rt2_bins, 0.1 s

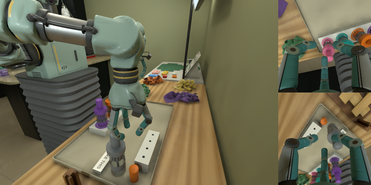R 599 -272 188, -1 0 -100, -99 -17 1, 38, tips 0 -27 146, 23 14 146, -24 13 147. L 446 155 225, -1 0 -100, 21 -98 0, 45, tips 0 31 147, 26 -16 147, -26 -15 146. Base. Camera 739 -537 431, -35 85 -39, 93 37 -2

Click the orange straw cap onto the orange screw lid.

0 129 127 112 128 128 124 185 128 128 128 128 128 128 128 128 128 132 132 128 128 128 128 175 128 128 128 128 128 128 128 128 128 128 128 128
